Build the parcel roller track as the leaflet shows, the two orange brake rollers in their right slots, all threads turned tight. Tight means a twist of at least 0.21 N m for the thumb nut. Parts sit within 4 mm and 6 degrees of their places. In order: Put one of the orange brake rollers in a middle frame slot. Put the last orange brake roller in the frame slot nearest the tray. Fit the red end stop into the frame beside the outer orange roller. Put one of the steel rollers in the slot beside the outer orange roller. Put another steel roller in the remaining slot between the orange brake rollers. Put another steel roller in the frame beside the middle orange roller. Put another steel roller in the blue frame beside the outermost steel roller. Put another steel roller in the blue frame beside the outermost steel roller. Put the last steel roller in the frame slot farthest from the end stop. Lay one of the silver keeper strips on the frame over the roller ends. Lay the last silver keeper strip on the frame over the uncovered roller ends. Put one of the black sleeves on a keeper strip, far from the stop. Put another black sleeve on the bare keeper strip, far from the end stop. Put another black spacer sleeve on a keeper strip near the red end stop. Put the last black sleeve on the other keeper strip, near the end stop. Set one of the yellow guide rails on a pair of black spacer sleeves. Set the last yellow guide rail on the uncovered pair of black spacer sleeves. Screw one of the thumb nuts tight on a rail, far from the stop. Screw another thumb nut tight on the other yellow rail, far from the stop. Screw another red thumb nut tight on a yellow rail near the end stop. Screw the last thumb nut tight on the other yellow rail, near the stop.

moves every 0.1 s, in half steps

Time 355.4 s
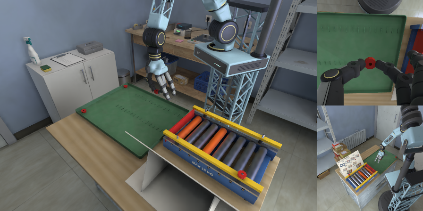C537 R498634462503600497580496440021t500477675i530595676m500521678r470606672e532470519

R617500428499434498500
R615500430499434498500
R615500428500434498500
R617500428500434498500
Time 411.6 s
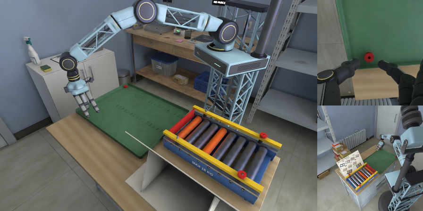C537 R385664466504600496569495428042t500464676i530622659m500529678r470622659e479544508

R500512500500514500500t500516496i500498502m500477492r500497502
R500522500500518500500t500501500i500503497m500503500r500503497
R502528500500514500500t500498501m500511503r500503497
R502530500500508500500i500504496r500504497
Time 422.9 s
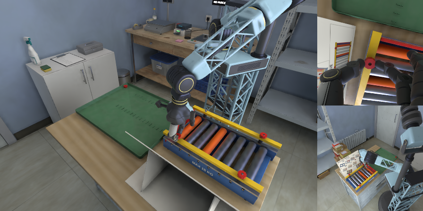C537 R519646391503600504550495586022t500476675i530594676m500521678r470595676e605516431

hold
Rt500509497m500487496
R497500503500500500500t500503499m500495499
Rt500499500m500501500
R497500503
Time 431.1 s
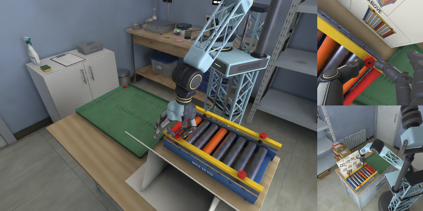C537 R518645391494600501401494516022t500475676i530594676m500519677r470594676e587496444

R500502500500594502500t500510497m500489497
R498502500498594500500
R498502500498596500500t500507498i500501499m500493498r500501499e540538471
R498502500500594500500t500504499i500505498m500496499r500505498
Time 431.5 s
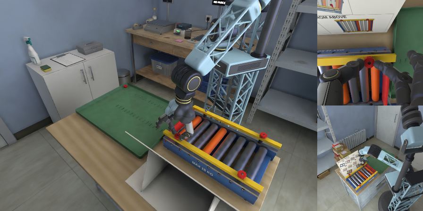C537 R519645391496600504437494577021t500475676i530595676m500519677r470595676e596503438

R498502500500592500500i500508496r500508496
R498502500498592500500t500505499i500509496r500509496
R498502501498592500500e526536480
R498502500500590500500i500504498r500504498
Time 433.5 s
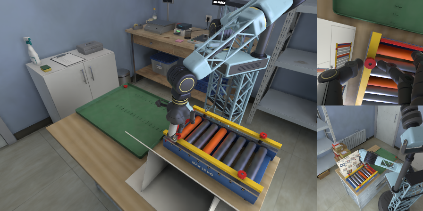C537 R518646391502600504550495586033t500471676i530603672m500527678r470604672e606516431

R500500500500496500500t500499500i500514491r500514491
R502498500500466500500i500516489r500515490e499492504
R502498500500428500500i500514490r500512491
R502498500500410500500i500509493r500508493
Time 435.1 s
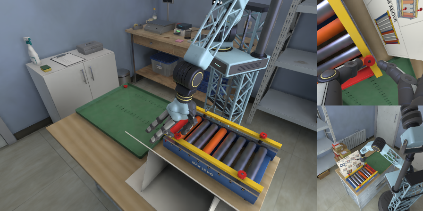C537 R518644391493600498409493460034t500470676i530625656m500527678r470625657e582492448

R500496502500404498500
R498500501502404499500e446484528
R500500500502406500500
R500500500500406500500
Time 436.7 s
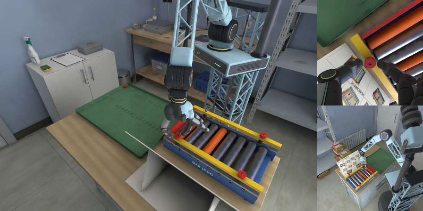C537 R518645391503600501594496534034t500470676i530625656m500527678r470625657e535493469

R500500500502396499500
R500502500502396499500e466518512
R500502498500414500500t500502500m500497500
R502500499500454500500t500504500m500495500
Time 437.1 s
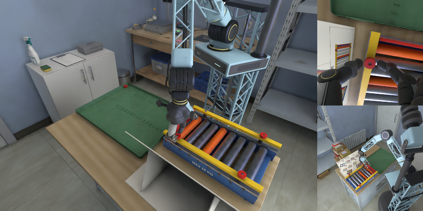C537 R518646391502600504550495586032t500471676i530625656m500526678r470625657e527497471

R500500500t500504500
Rt500504500m500496500
Rt500503499i500499501m500495498r500499501
Rt500508497i500493506m500485495r500495504
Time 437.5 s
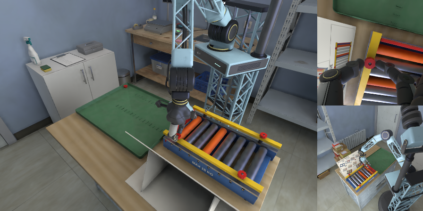C537 R518646391502600505549495587025t500474675i530625657m500522678r470625657e527497471

Rt500514495m500477491r500493506
Ri500493506r500493506
Rt500514495i500492506r500492506
Ri500492506m500480492r500492506
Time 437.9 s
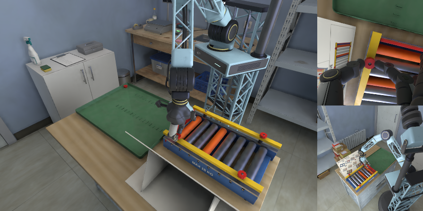C537 R518646391502600505549495587021t500476675i530615665m500521677r470615665e527497471

Rt500512496i500492506m500481493r500492506
Ri500492505m500482493r500492505
Rt500511496i500492505r500492505
R500500500500516500500i500493504m500483494r500494504
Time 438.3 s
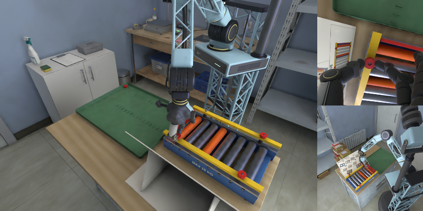C537 R518646391502600505551495586022t500476675i530605671m500521677r470606671e527497471

R500500500498556500500t500511497i500493504r500493504
R500500500498592501500i500494503r500496502
R500500500498604501500
R500500500498606500500t500510497i500496502m500484494r500498501
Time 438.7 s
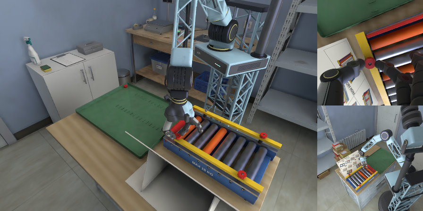C537 R518646391504600501593496536022t500476675i530599675m500521677r470601674e532494469

R500500502498606500500t500509497i500496501m500485495r500497501
R500500500500604500500t500508497i500497501m500486495e547484479
R498500500500604500500i500497501m500487496r500497501
R498500500498604500500t500507498m500488496r500497501
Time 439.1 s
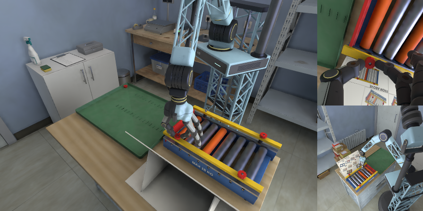C537 R519646391504600498591496458022t500476675i530595676m500521678r470597675e542491466

R498500501498604500500r500497501
R500500502500604500500e560490476
R500500500500604502500
R498500500500602502500t500506498
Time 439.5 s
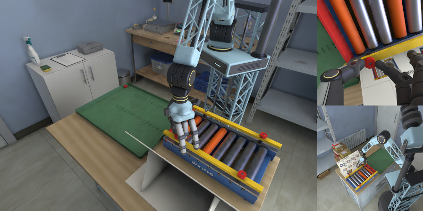C537 R519646391501600495534495406022t500476675i530594676m500521678r470594676e553489461

R498500501498600500500m500488496
R498500501498598500500
R498500501500600500500m500489496
R500500502500600500500e568510466
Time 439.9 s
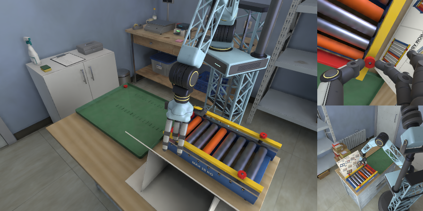C537 R519646391498600494468494405022t500476675i530594676m500521678r470594676e565489456

R500500502500598502500
R500500502500598502500
R498500501500596500500
R498500501500594500500
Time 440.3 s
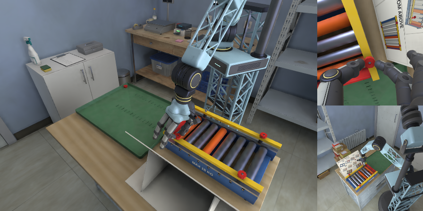C537 R519646391495600497409494460022t500475676i530594676m500520677r470594676e578492449

R500500502500596500500t500509497m500488496
R500502502500596500500
R500502500500594500500t500510497e556534467
R500500502500594502500
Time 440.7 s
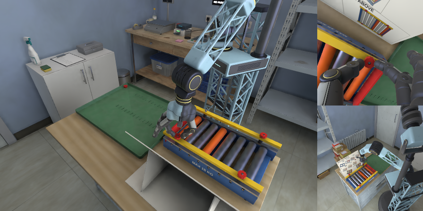C537 R519646391494600501405494531021t500475676i530594676m500519677r470594676e590498442

R500502500500596502500
R498502500500596500500t500509497m500490497
R498500501498594500500t500506498i500502499m500494498r500502499
R498502501498592500500i500504498r500504498e534536478
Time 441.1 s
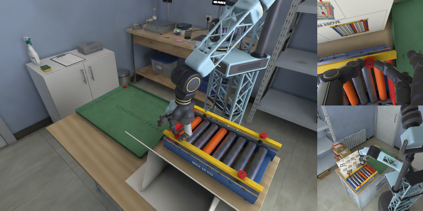C537 R519646391496600504450495586022t500475676i530595676m500520677r470595676e598505437

R498502500500592500500t500505498i500507497m500495499r500507497
R498502500500592500500i500508496r500508496
R498502501498590500500i500508496m500495499r500508496
R498502501498590500500e521532483
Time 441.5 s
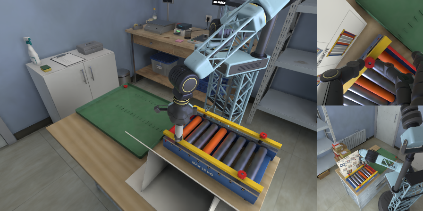C537 R519646391500600505517496599022t500475675i530604672m500521678r470604672e604513432

R498502501500588500500i500505497r500505497
R498502500500560500500
R498502501500524500500
R500502502
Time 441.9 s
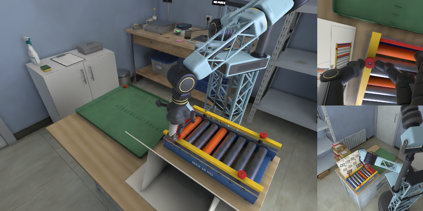C537 R518646391502600504551495586022t500476675i530608669m500521678r470608669e607517430

hold
Rt500503499i500501500r500501500
Rt500501500m500498499
Rt500499500i500499500m500501500r500499500
hold
Rt500499500m500501500
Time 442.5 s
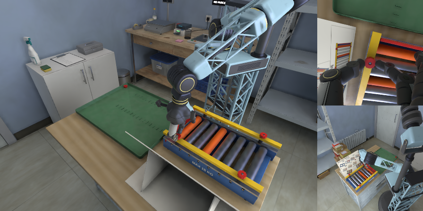C537 R518646391501600504550495586024t500476675i530607670m500522678r470607670e607517430

Rt500499500m500501500
Rt500497500i500501500m500503500r500501500
Rt500496500m500504500
Rt500496500m500503500
Ri500502499r500502499
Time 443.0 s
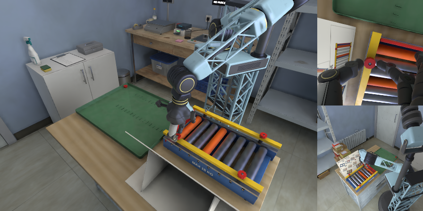C537 R518646391502600505550495586031t500472675i530608669m500526678r470608669e607517430

R500500500500498500500t500499500i500509494m500501500r500509494
R500498500500468500500t500500501i500512491m500501500r500512491
R500496500500432500500t500500501i500511491r500511491e489478512
R500494502500412500500i500508493r500508493
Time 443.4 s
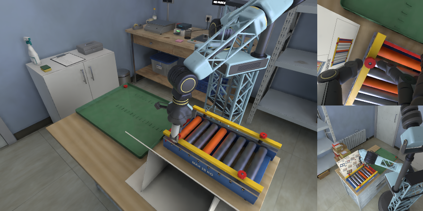C537 R518646391501600505535495594033t500471675i530617663m500527678r470617663e606515431

R500498502502408500500i500505496r500505496
R500498500502408500500
R502500500502408500500i500502499r500502499e479470517
R502500500500410500500
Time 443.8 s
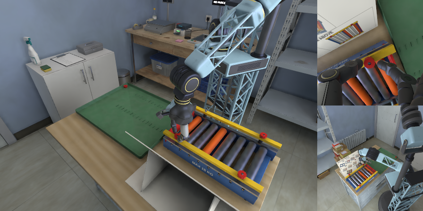C537 R518646391497600505458494591033t500471676i530624657m500527678r470625657e601508435

R502500500500410500500
R500498502502410500500e469468523
R500498502502408500500
R502498500502406500500
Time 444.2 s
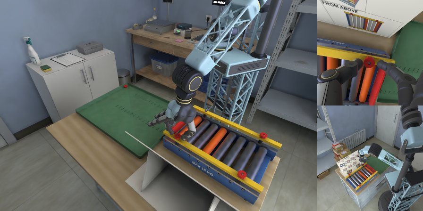C537 R518646391494600502410493543033t500471676i530625657m500527678r470625657e593501440

R500498502500406500500e456468526
R500494502500406498500
R501488502502406499500
R500488502502406500500
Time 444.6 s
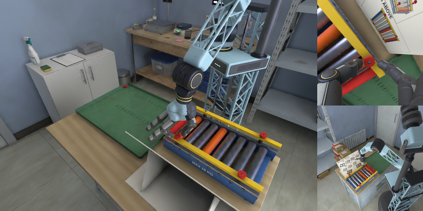C537 R518644391494600499404494472033t500471676i530625657m500527678r470625657e583493447

R500492502500404500500
R500498502500404498500
R498500501500406498500e446486528
R500500502500406500500
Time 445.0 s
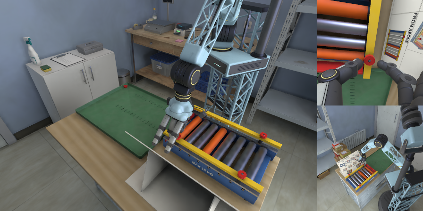C537 R518644391495600496440494420033t500471676i530625657m500527678r470625657e571489454

R502500500502404500500
R500500502502402500500
R498506501500400498500
R498512501500400498500
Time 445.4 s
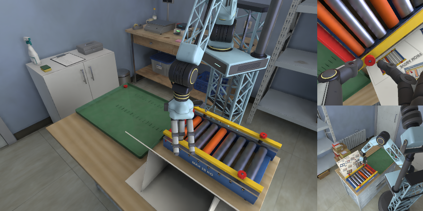C537 R519644391499600495520495402033t500471676i530625657m500527678r470625657e559487460

R498512500502400499500
R500506500502398500500e448510518
R500500500500396500500
R500498500500396498500
